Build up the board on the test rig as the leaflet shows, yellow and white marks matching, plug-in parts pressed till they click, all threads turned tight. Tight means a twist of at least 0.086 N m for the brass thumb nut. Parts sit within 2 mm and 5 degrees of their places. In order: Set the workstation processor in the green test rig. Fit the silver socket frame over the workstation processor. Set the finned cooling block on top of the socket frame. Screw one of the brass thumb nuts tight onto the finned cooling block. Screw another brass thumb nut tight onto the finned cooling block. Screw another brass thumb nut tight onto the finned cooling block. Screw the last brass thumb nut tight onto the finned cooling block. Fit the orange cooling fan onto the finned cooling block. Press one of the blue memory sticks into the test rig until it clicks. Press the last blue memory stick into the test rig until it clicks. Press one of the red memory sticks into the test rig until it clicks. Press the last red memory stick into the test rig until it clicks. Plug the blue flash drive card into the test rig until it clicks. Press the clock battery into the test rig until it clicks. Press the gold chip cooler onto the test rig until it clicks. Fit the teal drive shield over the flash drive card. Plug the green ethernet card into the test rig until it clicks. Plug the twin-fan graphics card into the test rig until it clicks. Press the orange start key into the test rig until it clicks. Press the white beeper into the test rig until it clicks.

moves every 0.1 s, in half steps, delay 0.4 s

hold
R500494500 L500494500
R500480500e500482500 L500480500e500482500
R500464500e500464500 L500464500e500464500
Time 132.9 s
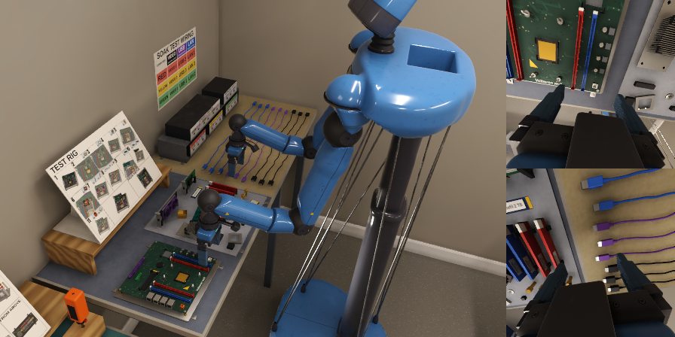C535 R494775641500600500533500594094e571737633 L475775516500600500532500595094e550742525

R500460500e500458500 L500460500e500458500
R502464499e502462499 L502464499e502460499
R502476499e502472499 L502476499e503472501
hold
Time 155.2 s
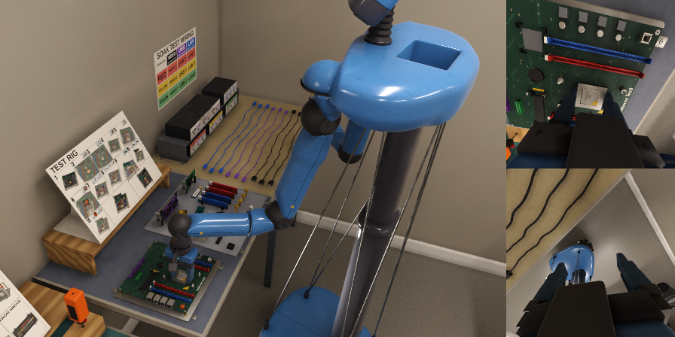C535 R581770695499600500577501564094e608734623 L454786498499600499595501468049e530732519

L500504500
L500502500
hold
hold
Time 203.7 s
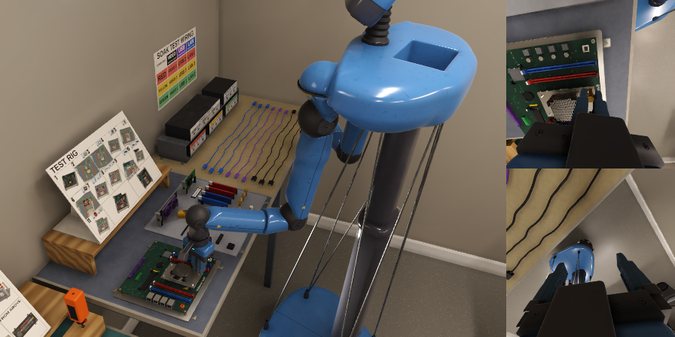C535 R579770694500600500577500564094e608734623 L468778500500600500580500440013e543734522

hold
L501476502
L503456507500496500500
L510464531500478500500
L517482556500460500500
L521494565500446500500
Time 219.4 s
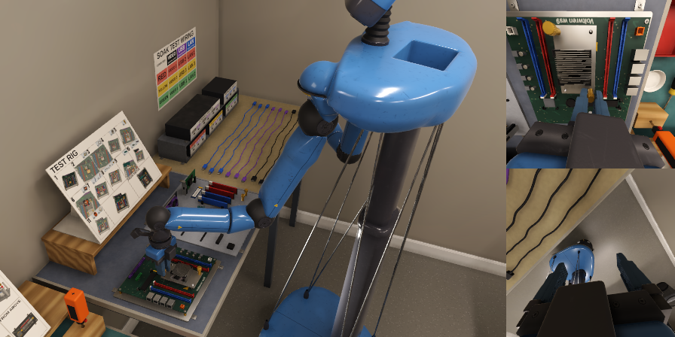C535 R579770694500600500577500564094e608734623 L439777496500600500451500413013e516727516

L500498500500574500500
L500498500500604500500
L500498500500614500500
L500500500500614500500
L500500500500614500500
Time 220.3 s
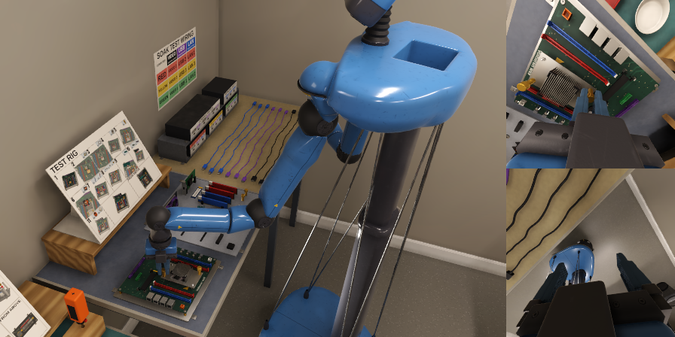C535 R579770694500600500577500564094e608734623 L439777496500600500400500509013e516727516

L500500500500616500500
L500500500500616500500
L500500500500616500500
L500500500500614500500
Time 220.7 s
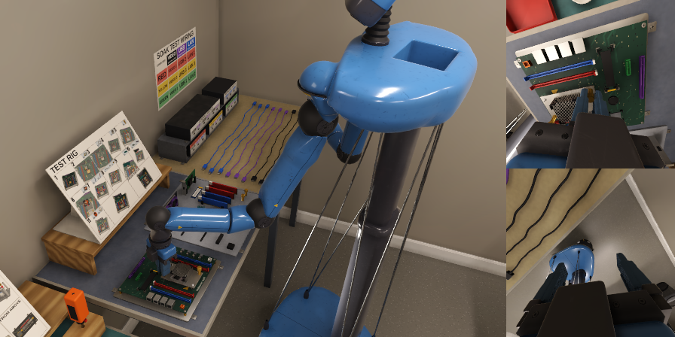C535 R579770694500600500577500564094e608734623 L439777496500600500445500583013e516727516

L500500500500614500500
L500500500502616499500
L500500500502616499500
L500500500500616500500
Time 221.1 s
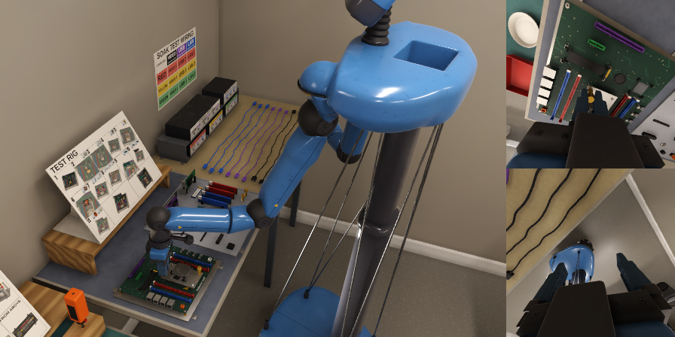C535 R579770694500600500577500564094e608734623 L439778496500600500519500598013e516727516

L500500500500616500500
L500500500500616500500
L500500500500614500500
L500498500500614500500
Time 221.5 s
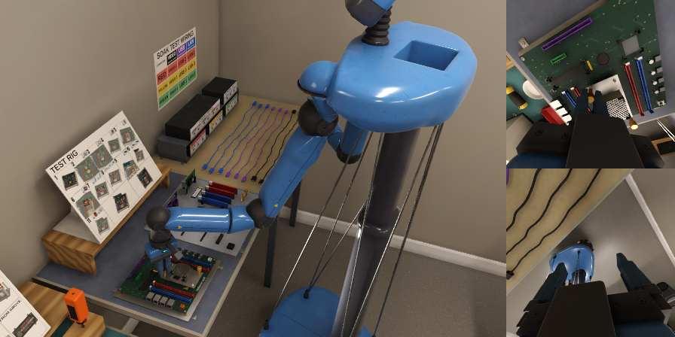C535 R579770694500600500577500564094e608734623 L439778496500600500588500547013e516727516

L500498500500616500500
L500498500502616499500
L500498500502590499500
L500498500500542500500
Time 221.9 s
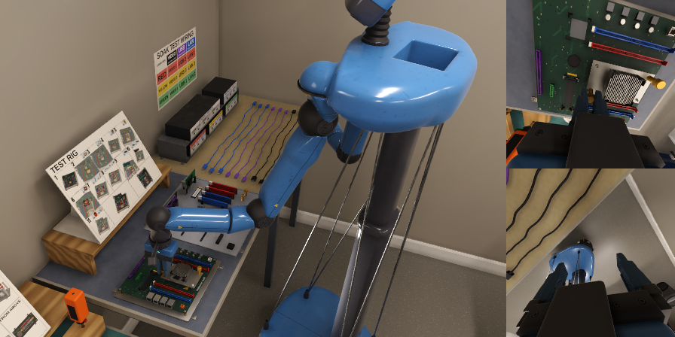C535 R579770694500600500577500564094e608734623 L439778496500600500587500451013e516727516

hold
hold
hold
hold
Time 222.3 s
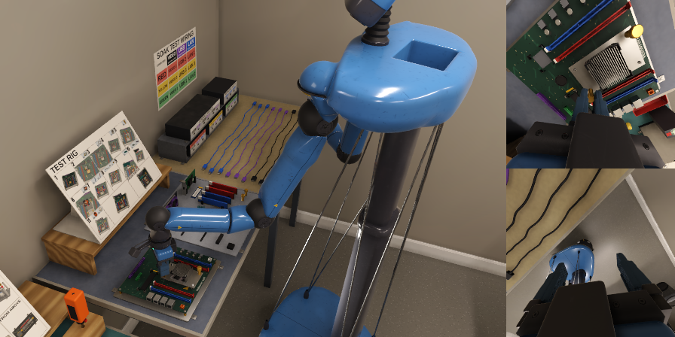C535 R579770694500600500577500564094e608734623 L439778496500600500543500410013e516727516

hold
hold
L500496500
hold
hold
L500496500500500500510
L500496500500500500505
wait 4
L502502499500474500500
L502502499500426500500
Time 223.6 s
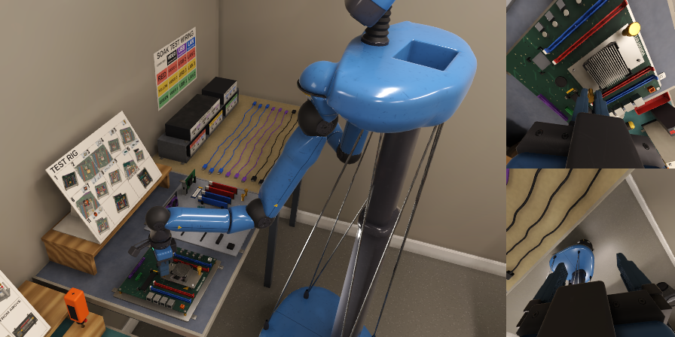C535 R579770694500600500577500564094e608734623 L439778496500600500542500409013e516727516

L502500499500396500500
L500498500500386500500
L500500500500384500500
L500500500500384500500
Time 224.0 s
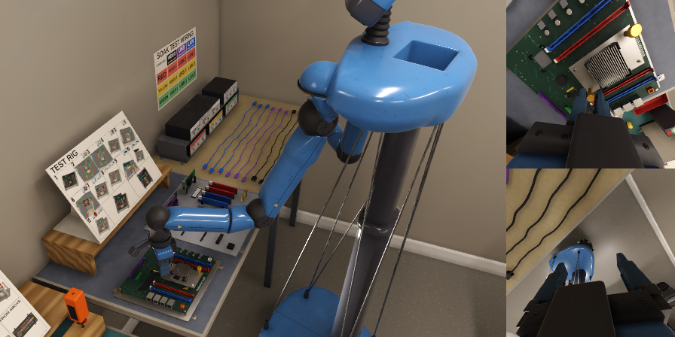C535 R579770694500600500577500564094e608734623 L439777496500600500556500417018e516727516

L500500500500386500500
L500498500500386500500
L500498500500384500500
L500500500500384500500
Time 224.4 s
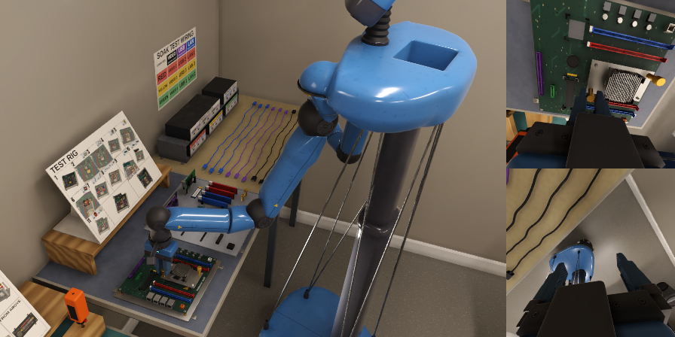C535 R579770694500600500577500564094e608734623 L439777496500600500600500490018e516727516

L501500502500384500500
L503500501502384499500
L502498499502386499500
L499498498500384500500
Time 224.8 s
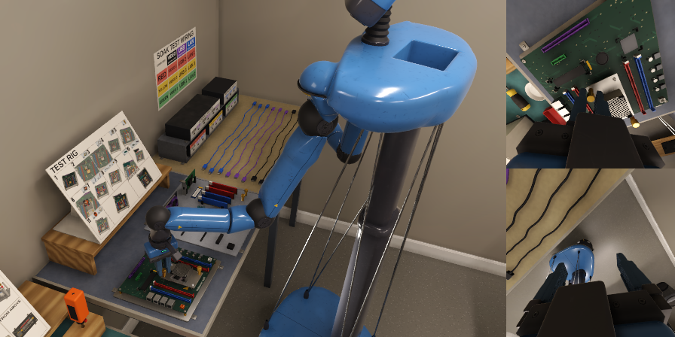C535 R579770694500600500577500564094e608734623 L439777496500600500571500571018e516727516

L500500500500384500500
L500500500500386500500
L500500500500386500500
L500498500500384500500
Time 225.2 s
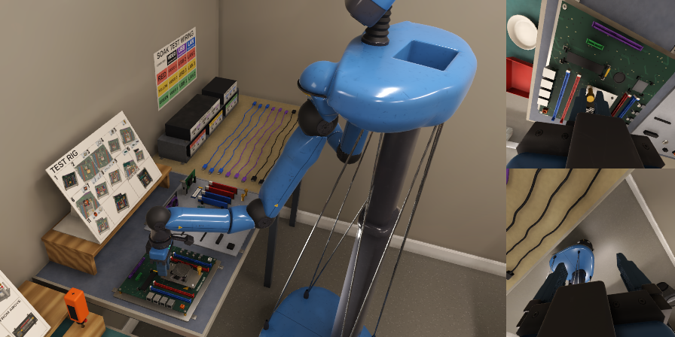C535 R579770694500600500577500564094e608734623 L439777496500600500490500599018e516727516

L500500500500384500500
L500500500500384500500
L500500500500384500500
L500498500500386500500
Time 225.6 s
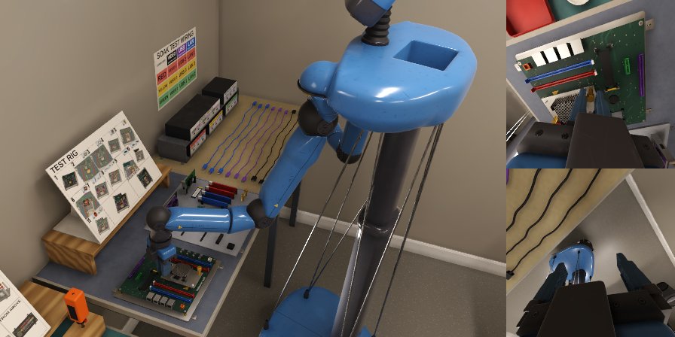C535 R579770694500600500577500564094e608734623 L439777496500600500423500564018e516727516

L500498500500386500500
L500500500500384500500
L500500500500410500500
L500500500500458500500
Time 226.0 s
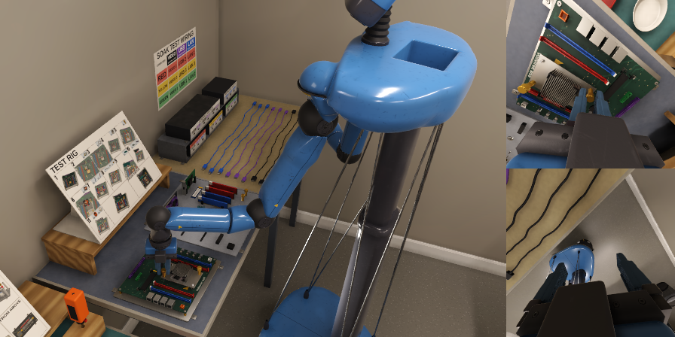C535 R579770694500600500577500564094e608734623 L439777496500600500402500480018e516727516

hold
hold
hold
hold
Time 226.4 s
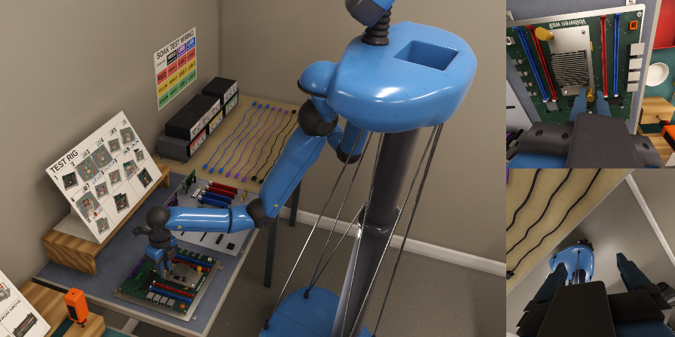C535 R579770694500600500577500564094e608734623 L439777496500600500447500415018e516727516

hold
L502500499
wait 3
L500500500500500500482
hold
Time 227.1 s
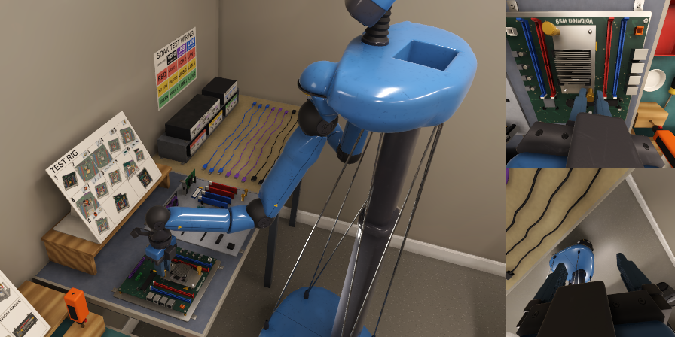C535 R579770694500600500577500564094e608734623 L439777496500600500450500413018e516727516

hold
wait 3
L500500500500526500500
L500500500500574500500
L500500500500606500500
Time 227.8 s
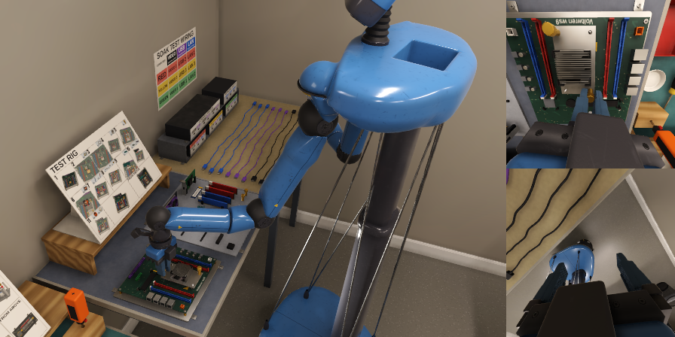C535 R579770694500600500577500564094e608734623 L439777496500600500450500413013e516727516

L500500500500614500500
L500500500500614500500
L500500500500614500500
L500500500502616499500
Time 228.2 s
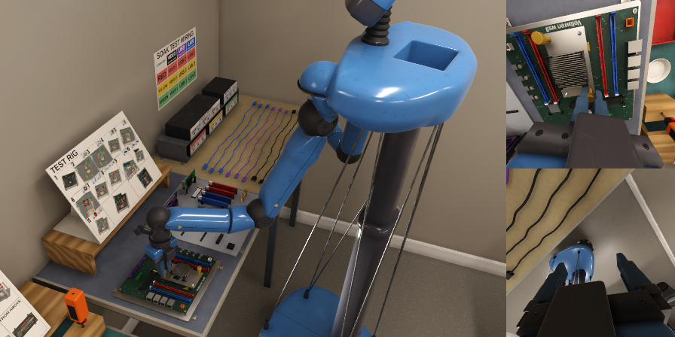C535 R579770694500600500577500564094e608734623 L439777496500600500422500437013e516727516

L500500500502616499500
L500500500500616500500
L500500500500616500500
L500500500500616500500
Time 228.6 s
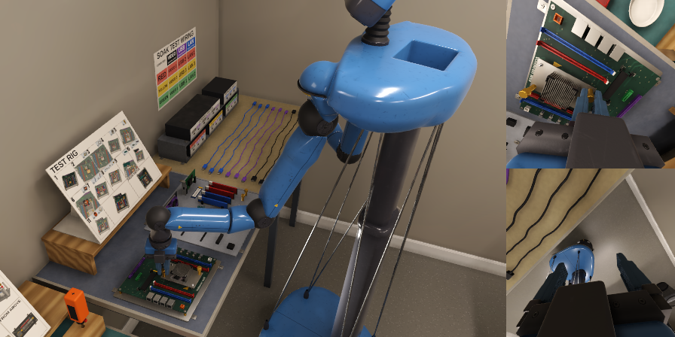C535 R579770694500600500577500564094e608734623 L439777496500600500402500520013e516727516

L500500500500614500500
L502500499500614500500
L502500499500614500500
L502500499500614500500
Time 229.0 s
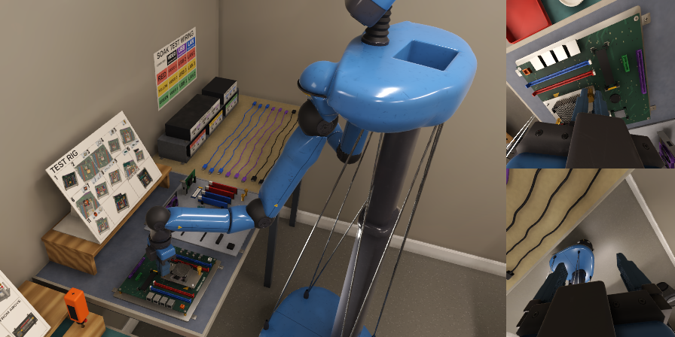C535 R579770694500600500577500564094e608734623 L439777496500600500445500584013e516727516

L502500499502616499500
L502500499502616499500
L500500500500616500500
L500500500500616500500
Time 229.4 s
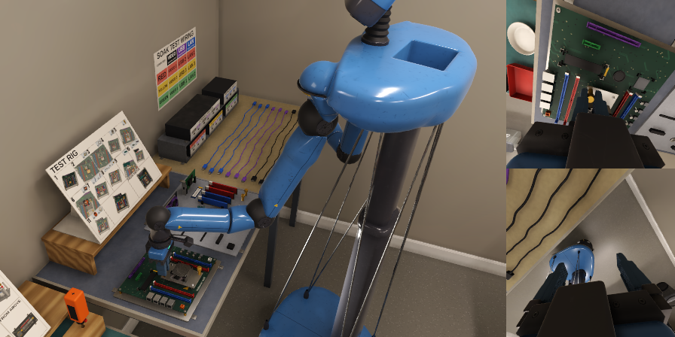C535 R579770694500600500577500564094e608734623 L439777496500600500540500592013e516727516

L500500500500616500500
L502500499500614500500
L500500500500614500500
L500500500500614500500
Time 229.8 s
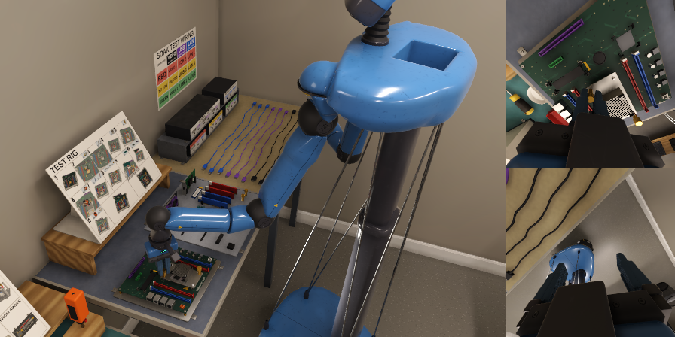C535 R579770694500600500577500564094e608734623 L439778496500600500596500526013e516727516

L500500500500616500500
L499500498500590500500
L500500500500542500500
hold
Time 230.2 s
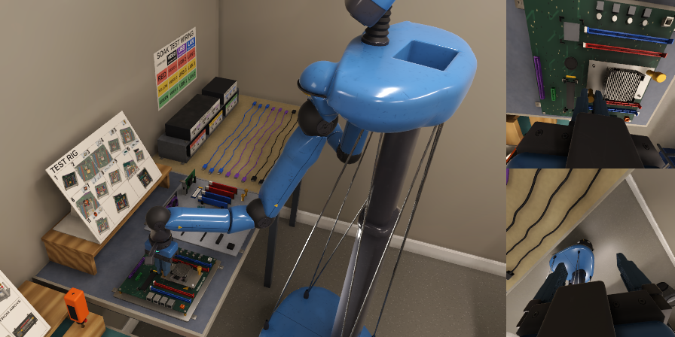C535 R579770694500600500577500564094e608734623 L439778496500600500581500442013e516727516

hold
L500500500500500500510
L500500500500500500505
hold
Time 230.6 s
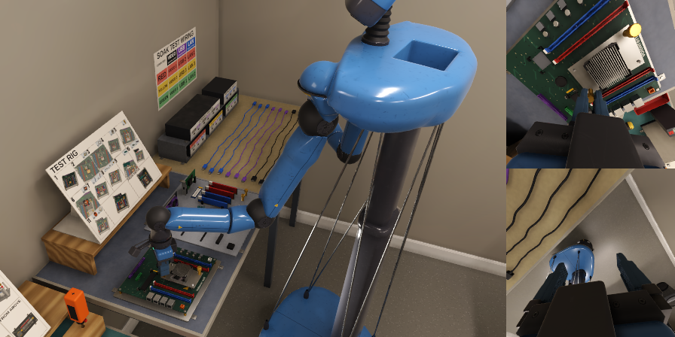C535 R579770694500600500577500564094e608734623 L439778496500600500542500409013e516727516

hold
hold
hold
L500498500500492500500
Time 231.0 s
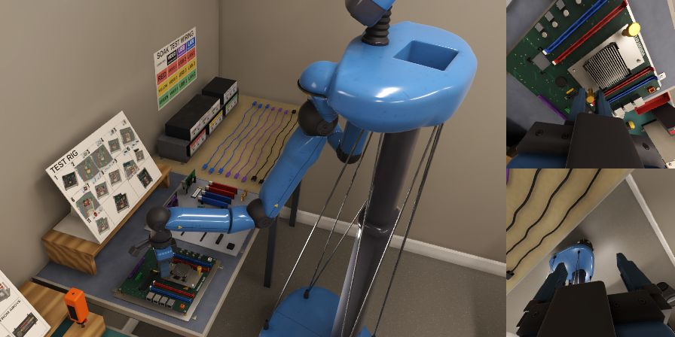C535 R579770694500600500577500564094e608734623 L439778496500600500542500409023e516727516

L500498500500450500500
L500500500500406500500
L500500500500388500500
L502500499500386500500
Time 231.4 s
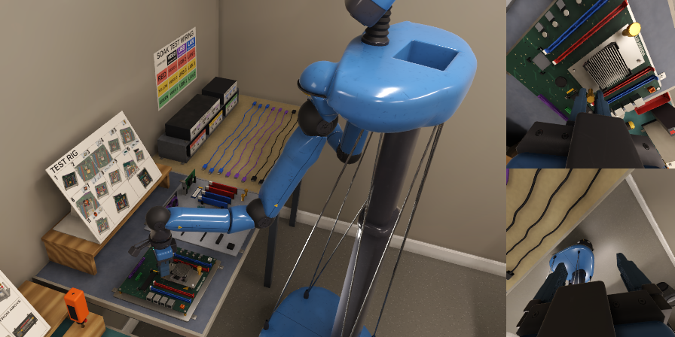C535 R579770694500600500577500564094e608734623 L439778496500600500544500410018e516727516

L502498499500386500500
L500498500500386500500
L500500500500384500500
L500500500500384500500
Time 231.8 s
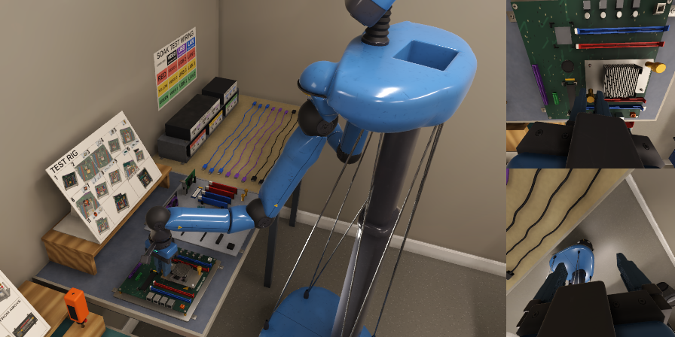C535 R579770694500600500577500564094e608734623 L439778496500600500591500458018e516727516

L500500500500384500500
L500498500500384500500
L500498500500384500500
L500500500500384500500
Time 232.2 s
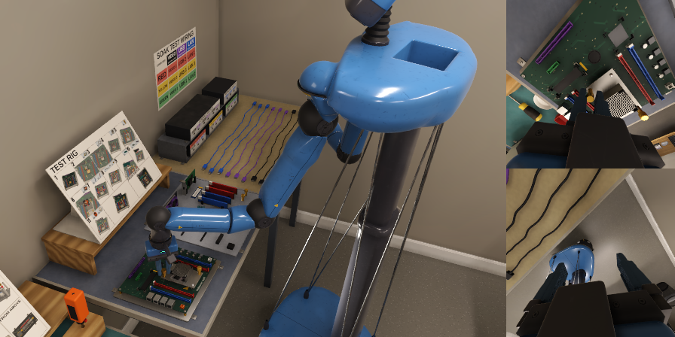C535 R579770694500600500577500564094e608734623 L439778496500600500584500554018e516727516

L500500500500386500500
L500500500502386499500
L500500500502384499500
L500500500500384500500
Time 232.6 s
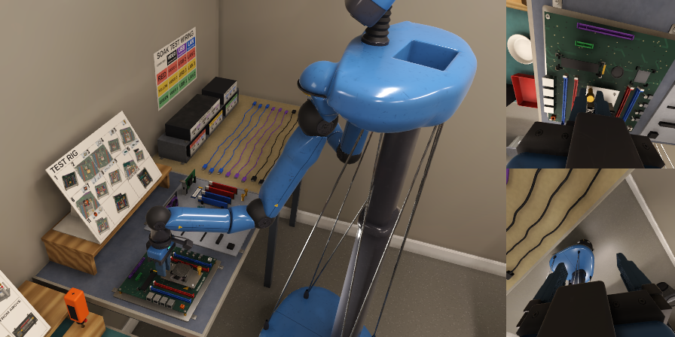C535 R579770694500600500577500564094e608734623 L439777496500600500511500599018e516727516

L502498499500384500500
L502498499500386500500
L500500500500386500500
L500500500500386500500
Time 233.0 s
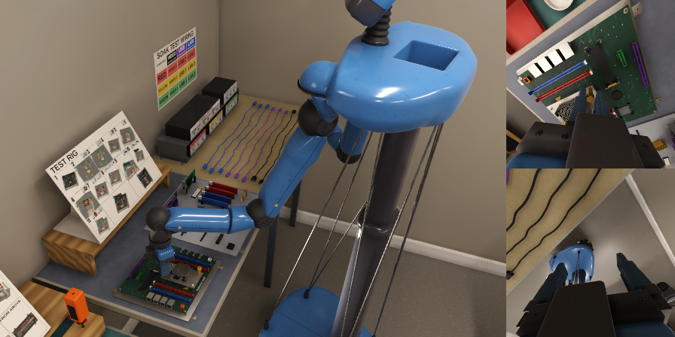C535 R579770694500600500577500564094e608734623 L439778496500600500438500579018e516727516

L500500500500384500500
L500500500500384500500
L500500500500384500500
L500498500500392500500
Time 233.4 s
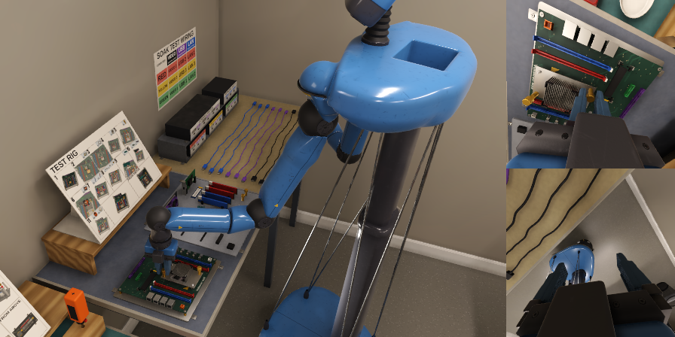C535 R579770694500600500577500564094e608734623 L439777496500600500400500491018e516727516

L500498500500434500500
hold
hold
L500500500500500500500
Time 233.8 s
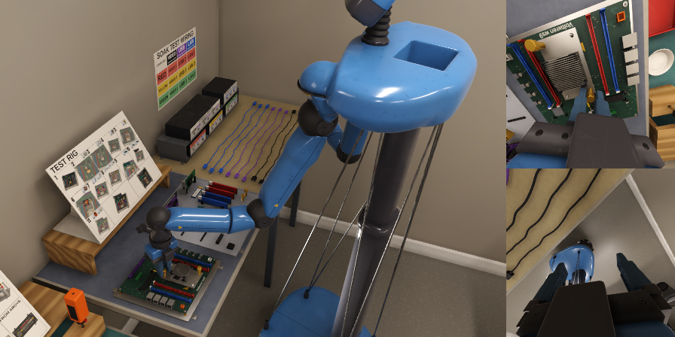C535 R579770694500600500577500564094e608734623 L439777496500600500443500418018e516727516

hold
L500500500500500500482
hold
hold
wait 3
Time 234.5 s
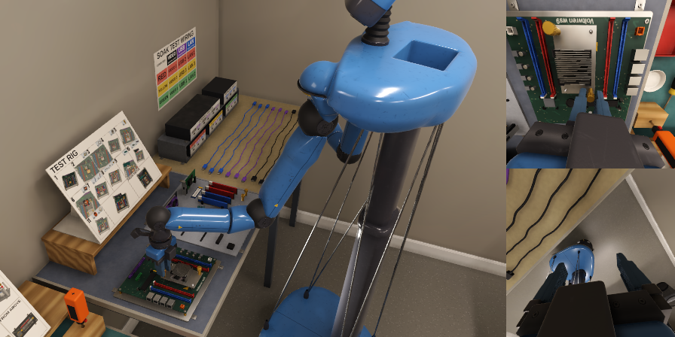C535 R579770694500600500577500564094e608734623 L439777496500600500451500413018e516727516

L502500499500508500500
L502500499500550500500
L502500499500594500500
L500500500500612500500
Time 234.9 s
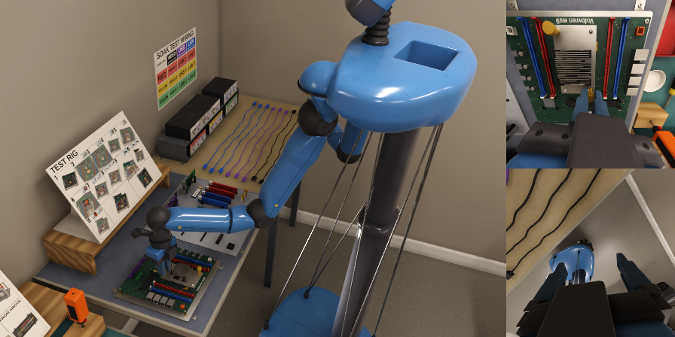C535 R579770694500600500577500564094e608734623 L439777496500600500451500413013e516727516

L500500500500614500500
L500500500500614500500
L500500500500616500500
L500500500500616500500
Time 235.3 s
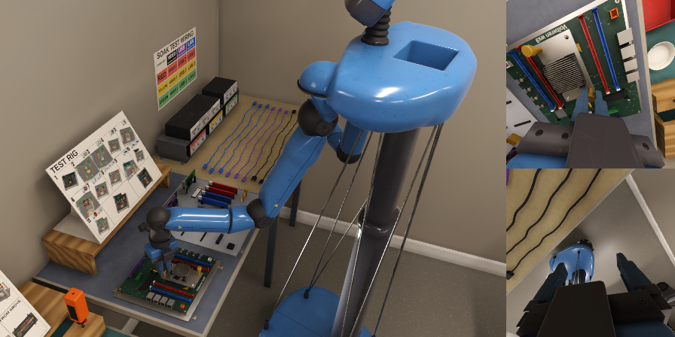C535 R579770694500600500577500564094e608734623 L439777496500600500416500446013e516727516

L500500500500614500500
L500500500500614500500
L500500500500616500500
L500500500500616500500
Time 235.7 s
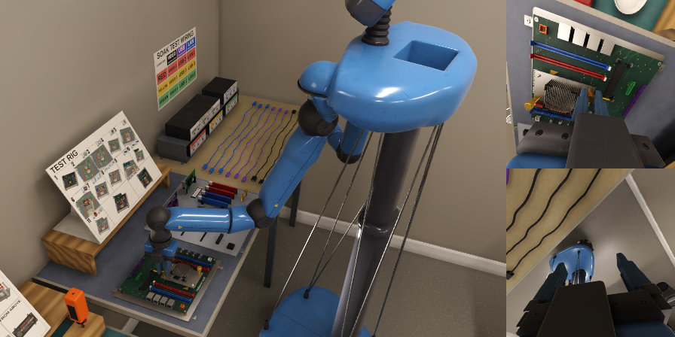C535 R579770694500600500577500564094e608734623 L439778496500600500405500531013e516727516

L500500500500616500500
L500500500500616500500
L500500500500614500500
L500500500500614500500
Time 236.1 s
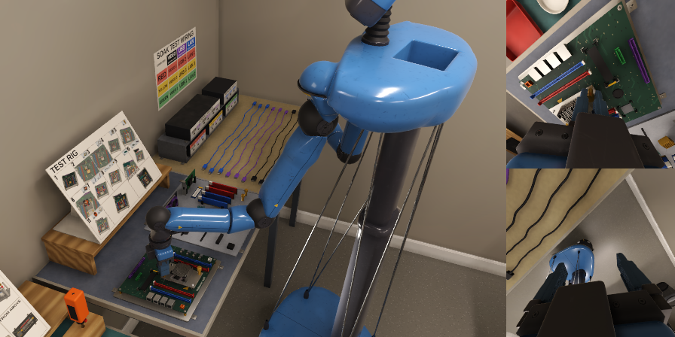C535 R579770694500600500577500564094e608734623 L439778496500600500464500593013e516727516

L500500500500616500500
L500500500500616500500
L500500500500616500500
L500500500500616500500
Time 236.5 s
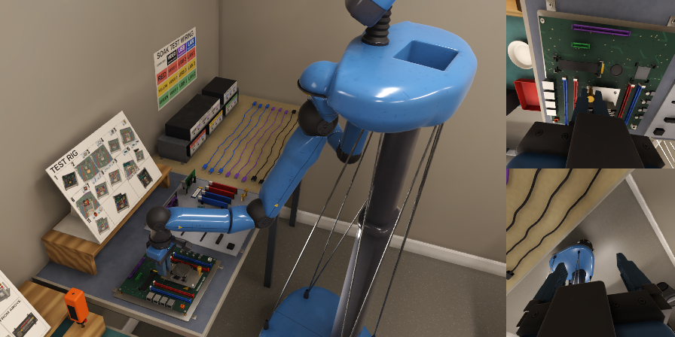C535 R579770694500600500577500564094e608734623 L439778496500600500559500581013e516727516

L500500500500614500500
L500500500500616500500
L500500500500616500500
L500500500500616500500
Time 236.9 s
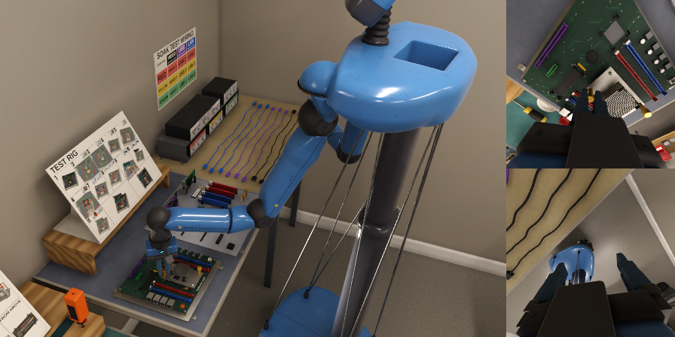C535 R579770694500600500577500564094e608734623 L439778496500600500599500516013e516727516

L500500500500606500500
L500500500500566500500
hold
hold
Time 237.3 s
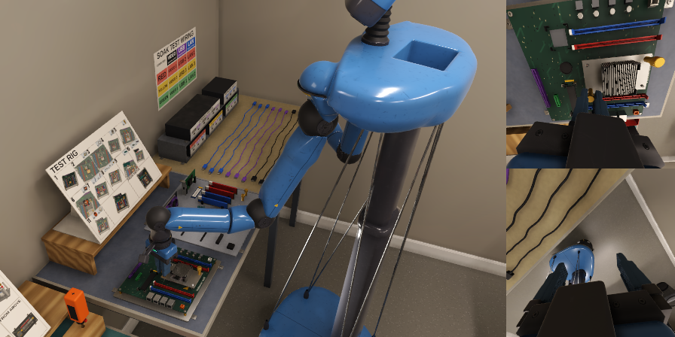C535 R579770694500600500577500564094e608734623 L439778496500600500574500433013e516727516

hold
L500500500500500500510
L500500500500500500505
hold
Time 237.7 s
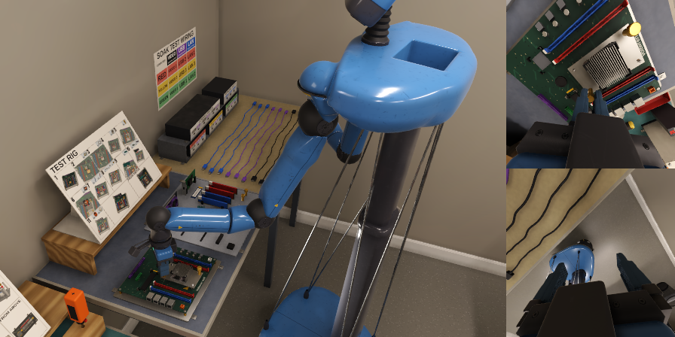C535 R579770694500600500577500564094e608734623 L439778496500600500542500409013e516727516

hold
hold
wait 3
L502498499500474500500
L502498499500426500500
